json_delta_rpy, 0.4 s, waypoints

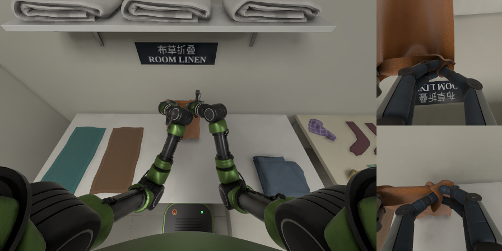R 644 -36 1251, 81 2 -59, 2 -100 0, 0, tips 0 -9 142, 12 9 144, -12 6 143. L 640 103 1252, 81 2 -59, 7 99 14, 0, tips 0 8 142, 12 -6 143, -12 -7 144. Base. Head 0 55. Camera 107 0 1802, 57 0 -82, 0 -100 0

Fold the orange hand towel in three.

{"right": {"position": {"x": -65.2, "y": -1.2, "z": -63.3}, "rotation": {"roll": -0.4, "pitch": 5.8, "yaw": 0.0}, "thumb": {"thumb_x": 0.0, "thumb_y": 21.4, "thumb_z": -12.6}, "index": {"index_x": 0.0, "index_y": -17.3, "index_z": -8.7}, "middle": {"middle_x": 0.0, "middle_y": -14.2, "middle_z": -6.5}}, "left": {"position": {"x": -64.4, "y": -0.5, "z": -63.3}, "rotation": {"roll": -0.1, "pitch": 5.5, "yaw": 0.0}, "thumb": {"thumb_x": 0.0, "thumb_y": -22.0, "thumb_z": -13.1}, "index": {"index_x": 0.0, "index_y": 14.5, "index_z": -7.1}, "middle": {"middle_x": 0.0, "middle_y": 17.7, "middle_z": -8.9}}, "head": {"pan": -0.2, "tilt": 0.0}}
